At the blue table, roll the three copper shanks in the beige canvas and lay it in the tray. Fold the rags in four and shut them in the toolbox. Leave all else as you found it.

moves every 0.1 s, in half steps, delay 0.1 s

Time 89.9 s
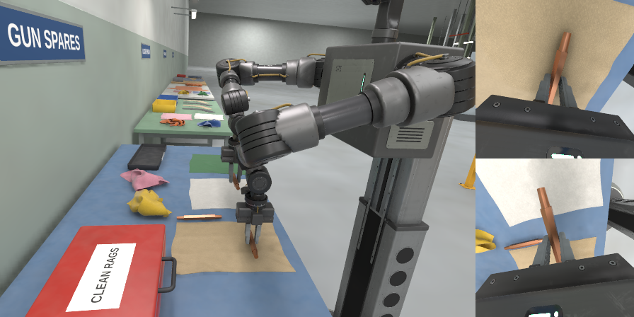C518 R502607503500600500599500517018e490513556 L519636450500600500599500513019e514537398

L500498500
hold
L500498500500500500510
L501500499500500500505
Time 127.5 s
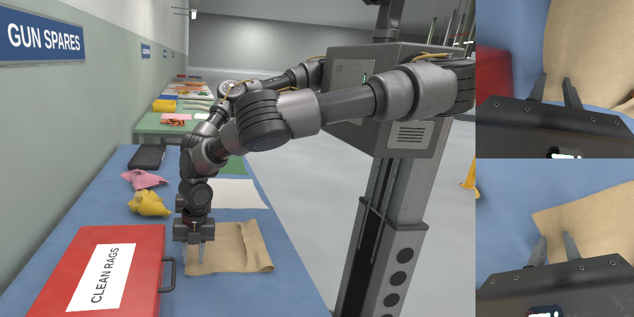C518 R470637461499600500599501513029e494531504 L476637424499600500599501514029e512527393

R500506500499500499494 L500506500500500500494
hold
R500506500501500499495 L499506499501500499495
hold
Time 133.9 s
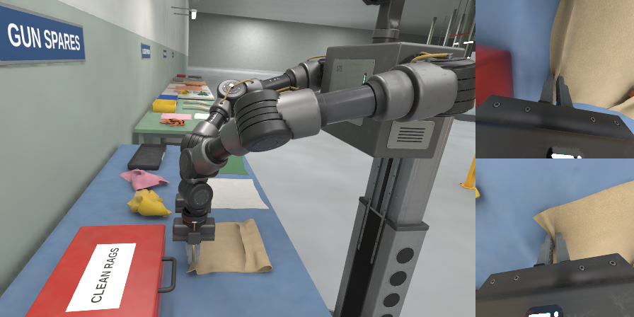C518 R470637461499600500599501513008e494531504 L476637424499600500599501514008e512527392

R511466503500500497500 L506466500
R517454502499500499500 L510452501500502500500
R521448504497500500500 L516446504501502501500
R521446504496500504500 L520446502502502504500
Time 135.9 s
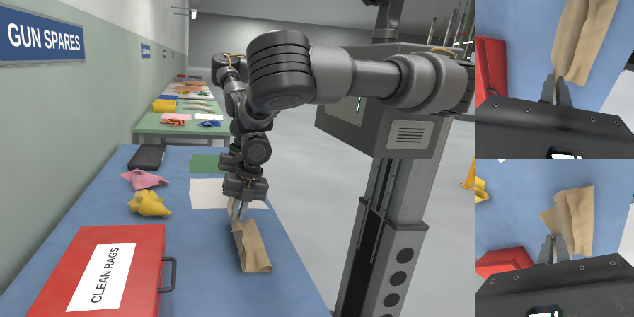C518 R503602465487598487598515513008e487508522 L508602428484598508598515513008e514502370

R553498509497500503500 L555500506503500506500
R554502507499500504500 L555504506502502504500
R554510507499500504500 L554510507502502504500
R554514507497500506500 L552514506500500506500
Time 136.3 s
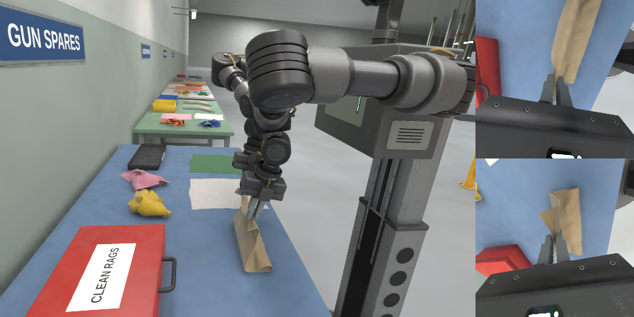C518 R514603467484598485597518513008e488509517 L519603429480598510598518512008e513504372

R551516507497500506500 L552516506500500506500
R550518509497498506500e513506443 L551518507500500506500
R550522509e517498436 L547522506
R545526507499500504500e521506432 L545526505500500506500
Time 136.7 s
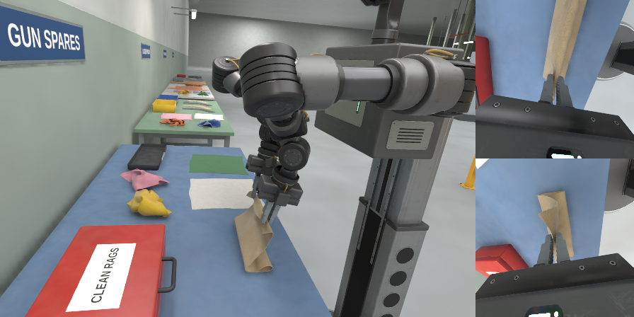C518 R524606468481597483597522513008e490511507 L528606431477597511597522513008e511510380

R544532506 L544532503
R541536506502500504500 L544536506499500504500
R538540506500500506500 L538540506499500504500
R536542506 L534544505499500504500
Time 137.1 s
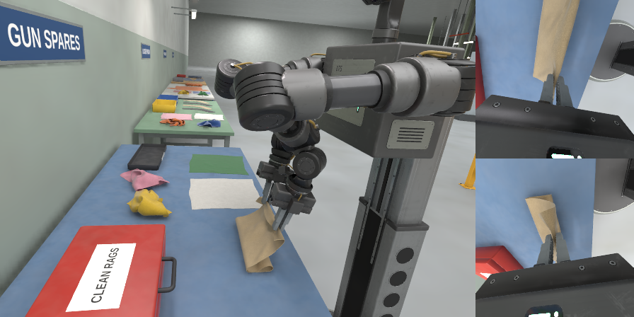C518 R531612469478596483596524513008e495518495 L536612431474596511596524513008e510519391

R531544505499500504500 L531546502499500504500e502554547
R524546504 L527548501e508550538
R521550504502500504500 L521550501499500504500e512556525
R518552504502500504500 L518552501e517558508
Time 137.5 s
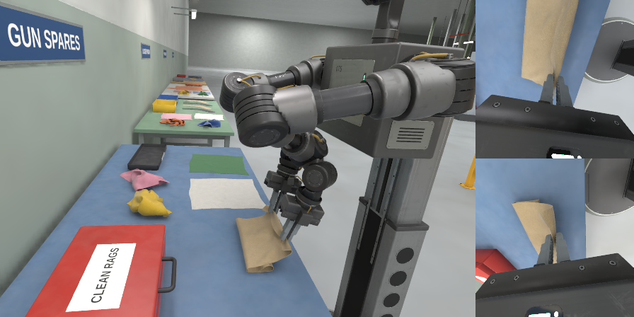C518 R537622470475595482595527513008e500528489 L542622432471595510595527513008e512530398

R514554503e517564508 L514554500e522560485
R509552503e510562527 L510552498499500501500e526564461
R504544504 L504544498e529560447
R500532503 L500530500e527546451
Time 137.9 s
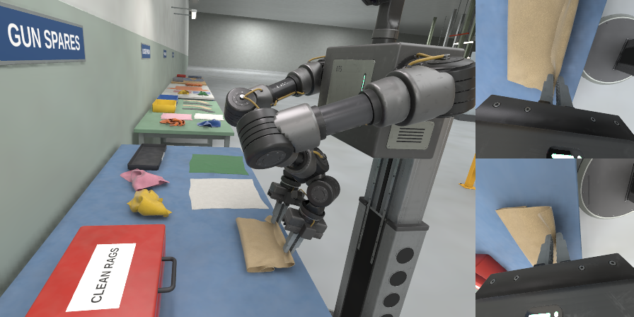C518 R539632470474595483595528513008e502539492 L544632432470595510595529512008e516542393

R499518501499500501500 L500516500e516526466
Le507510484
hold
hold
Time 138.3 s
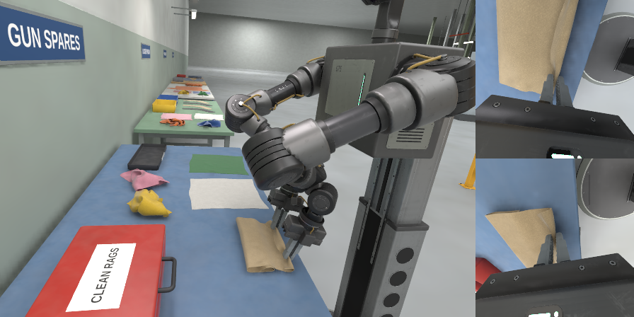C518 R539634470473595482595529513008e503542493 L544635432470595510595529512008e518545389

R503496500 L500496500
R507494498501500499510 L504494501500500500510
R508490500 L510490501
R511486503500502500515 L513488501500500500516
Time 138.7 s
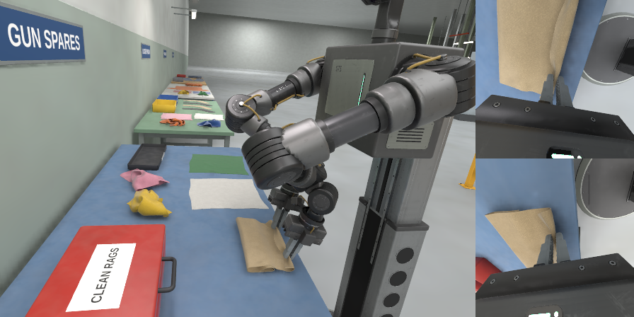C518 R540633470474595482595528513011e503541492 L545634433470595510595529512018e518545391

R513484504 L513486501e488486550
R513484507 L513484498e486480555
R510486507 L511484497e487478560
R510486507500500500504 L510484496500500500504e490476557
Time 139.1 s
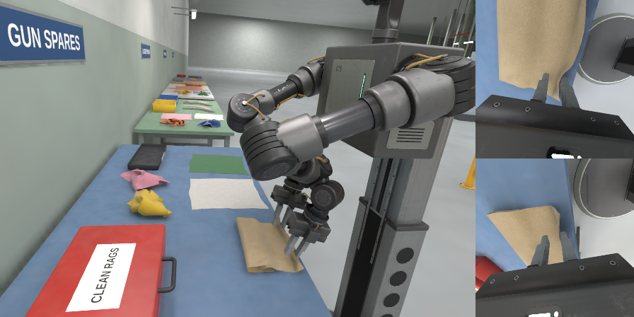C518 R542631471474595482595529512023e505540487 L547631432470595510595529512024e516542400

R510484507e512484470 L511484494e491478561
R509482508e512478467 L511484494e494478561
R504486507e511478471 L507486496
R504490504e507490484 L504490496
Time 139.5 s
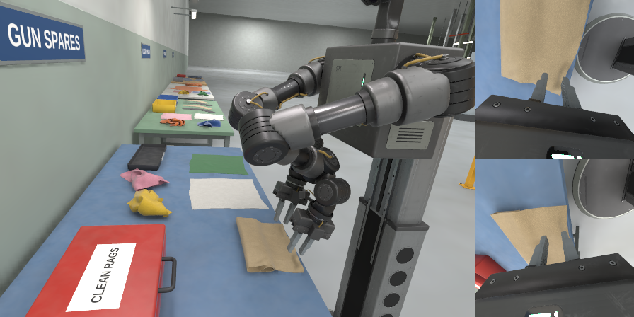C518 R544627472474595482595529512027e507536481 L550628431470595510595529512028e514538411

Re504496493
hold
hold
hold
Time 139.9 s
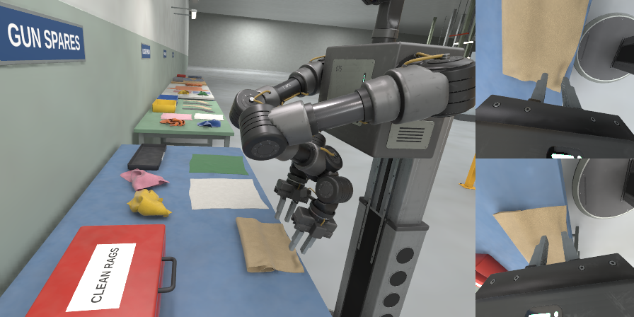C518 R544627472474595482595529512027e508536480 L550627431470595510595529512028e514537412

R490492496504500498508 L497492489497500497500
R479486491507500496520 L494484475494498494500
R464478482510502493500 L488474458493498490500
R457476478513502490522 L483472451493498487500
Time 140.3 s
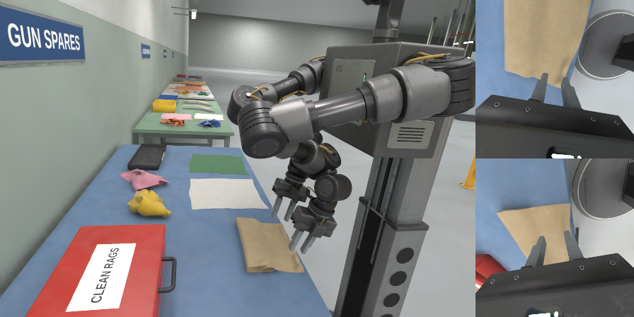C518 R540624470477596487596525513054e503532485 L548624425474596506596525512028e513533404

R454476473514502488500 L478468445491496486500
R457480470514502488512 L478468445491496486500
R460486470513502490500 L476468447491498486500
R461492471511502488510 L475470448491498486505
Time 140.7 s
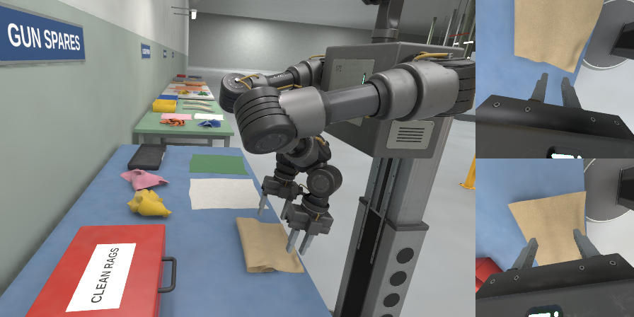C518 R531620465484599496598517513077e497523493 L544617415483599500598517513028e513523381

R464498468508502489500 L473474450495498487500
R465502464504500487509 L469476451498498487510e543472380
R467506460501500487500 L465476453501500487500
R468510458500500489510 L464476451501500487505
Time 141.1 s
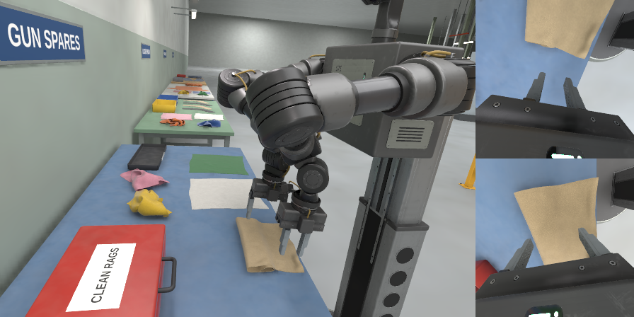C518 R525621458493600500599507513096e495522497 L537613405492600499599508513043e520516360

R469516457501500490500 L459478453503500489500
R472518460501500490504 L459480456503500489500
R478518465500500492500 L465484464503500491500
R485514475500500494500 L475490474501500493500
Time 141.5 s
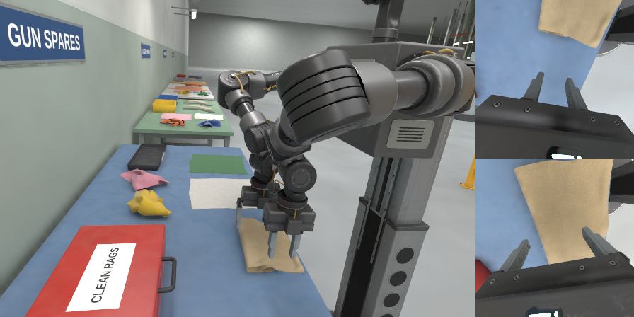C518 R520624451498600500599502514103e495524496 L531609398498600500599502513043e528509346

R494508486500500497500 L487494488
L494496497500500500503
hold
hold
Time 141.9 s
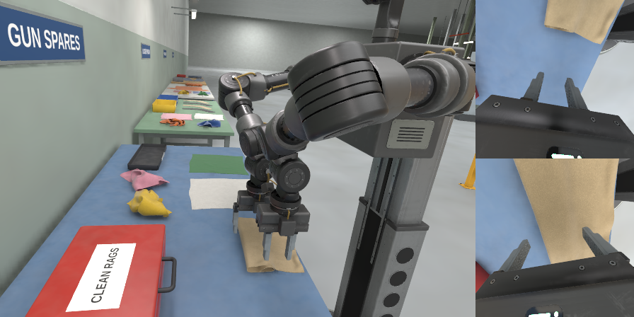C518 R519625449500600500599500514103e496524495 L529608396500600500599500513045e529508344

hold
hold
hold
R499506501
R499514501 L501500501
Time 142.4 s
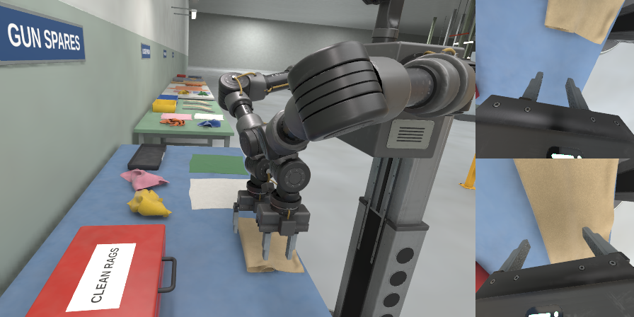C518 R519625449500600500599500514103e496524495 L529608396499600500599500513046e529508344

R499524501
R500528500
R499524499e504512496
R499516499
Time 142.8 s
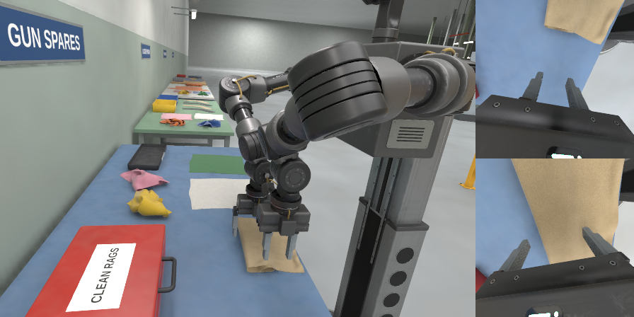C518 R519630449500600500599500514103e497528495 L529609396499600500599500513046e529508344

hold
R500502500
hold
hold
R500502500
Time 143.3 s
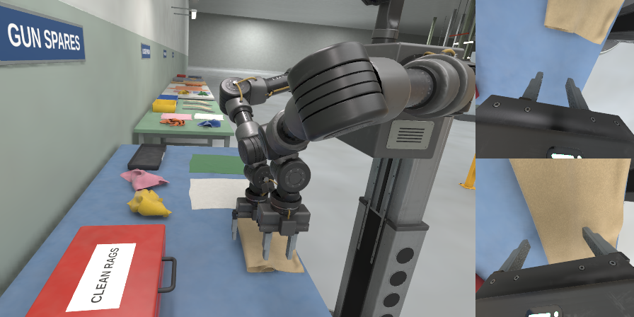C518 R518631449500600500599500514103e497528495 L529609396499600500599500513046e529508344

R500506500
R501510501499502499500
R503512500 L500500500
R500512500
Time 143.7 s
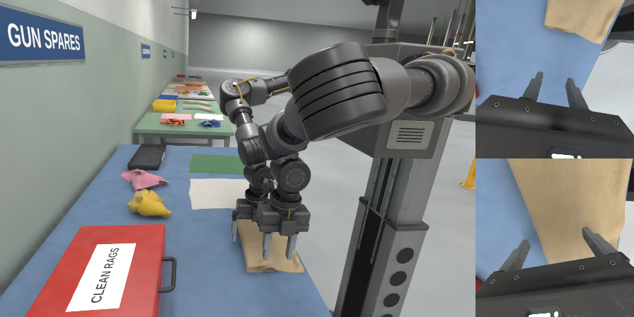C518 R519633449500600500599500513103e497530495 L529609396499600500599500513046e529508344

R500512500
R500510500
R500510500
R500510500
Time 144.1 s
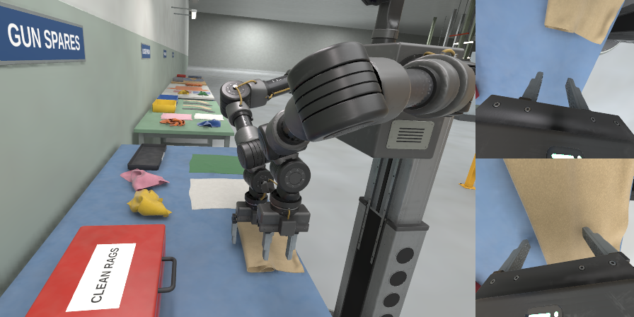C518 R519635449500600500599500513103e498531495 L529609396499600500599500513046e529508344

R501512501
R501510501
hold
hold
